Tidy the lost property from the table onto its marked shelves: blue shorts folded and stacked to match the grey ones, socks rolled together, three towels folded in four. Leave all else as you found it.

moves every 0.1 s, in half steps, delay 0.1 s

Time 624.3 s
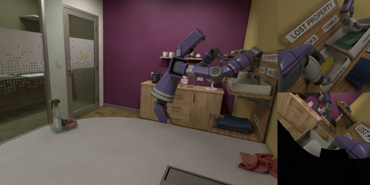C513 R719534580518598509539485591005t515541622i516563626m503561625r487557622e647531563 L719526670513598487430518569047t515484624i521422625m504422625r488422621e679534746

R485492465511502496500r500498500
R485492465509500497500
R486492467509500497500
R492496477508500497500
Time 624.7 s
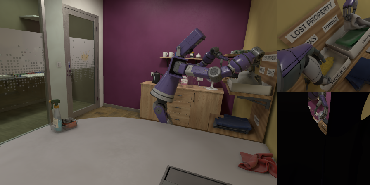C513 R716532573520597517538477589005t515542622i516564626m503561625r487557622e644532560 L719526670513598487430518569047t515484624i521422625m504422625r488422621e679534746

R497500491
hold
hold
hold
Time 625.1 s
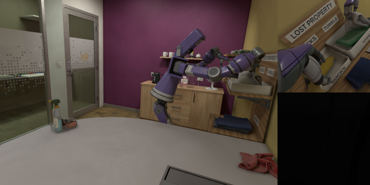C513 R715532571521596519538474589005t515542622i516564626m503561625r487557622e643531559 L719526670513598487430518569047t515484624i521422625m504422625r488422621e679534746

hold
hold
R499488503501504496500
R497476503500508494500
R496470501500508494500
